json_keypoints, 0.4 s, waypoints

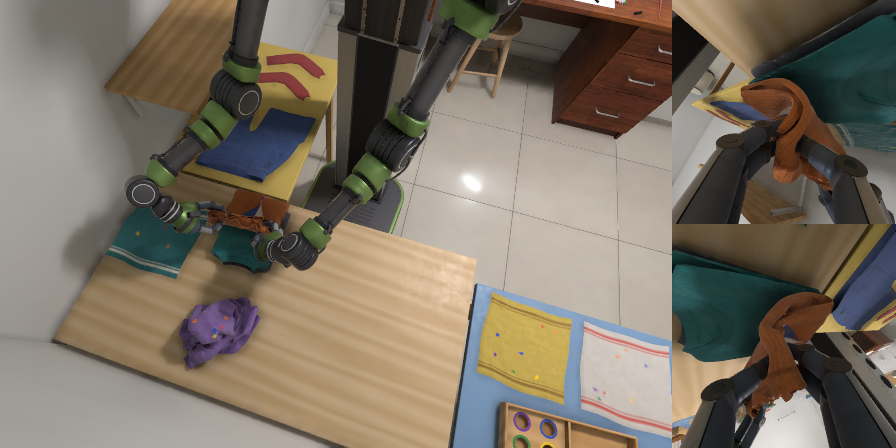R 504 -270 143, -57 37 -73, -78 -53 33, 1, tips 0 -13 145, 12 6 147, -12 5 148. L 489 -131 133, -57 -52 -64, 78 -58 -22, 0, tips 0 12 145, 12 -4 146, -12 -3 146. Base. Camera 785 203 1081, -38 -14 -91, -38 93 1
{"right": {"points": [572.6, -314.9, 231.1, 512.6, -264.4, 139.7, 496.3, -275.5, 146.6], "thumb": [0.0, -12.9, 145.2], "index": [11.5, 5.6, 147.4], "middle": [-11.5, 4.6, 147.7]}, "left": {"points": [556.8, -68.8, 210.1, 496.4, -136.6, 131.0, 480.8, -124.9, 135.4], "thumb": [0.0, 12.4, 144.5], "index": [11.5, -4.2, 146.5], "middle": [-11.5, -2.7, 146.1]}, "base": [0.0, 0.0, 0.000]}

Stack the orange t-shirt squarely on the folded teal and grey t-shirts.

{"right": {"points": [590.5, -315.3, 209.2, 529.9, -263.2, 119.1, 514.2, -273.7, 125.8], "thumb": [0.0, 10.5, 133.9], "index": [11.5, -13.6, 137.3], "middle": [-11.5, -14.8, 137.4]}, "left": {"points": [572.0, -68.4, 193.0, 510.3, -134.0, 113.1, 494.5, -123.3, 119.0], "thumb": [0.0, -9.0, 133.9], "index": [11.5, 12.3, 138.0], "middle": [-11.5, 13.3, 137.6]}, "base": [0.2, 0.0, 0.000]}
